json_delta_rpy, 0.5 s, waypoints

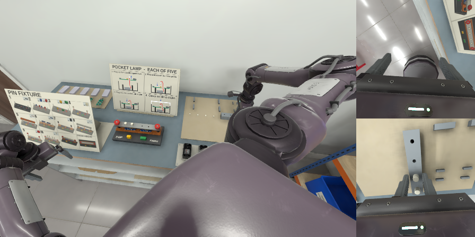R 171 -693 52, 0 0 -100, 54 -84 0, 30. L 621 128 106, 0 0 -100, 0 -100 0, 110. Base. Head -49 52. Camera 103 -61 680, 40 -47 -79, -76 -65 0

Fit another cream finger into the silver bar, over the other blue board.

{"right": {"position": {"x": 1.1, "y": 0.3, "z": -1.1}, "grip": 0.00}, "left": {"position": {"x": 0.1, "y": 0.1, "z": 0.0}, "rotation": {"roll": -0.1, "pitch": -0.1, "yaw": 0.0}}, "base": {"forward": 0.1, "left": 0.0, "turn_left": 0.0}}
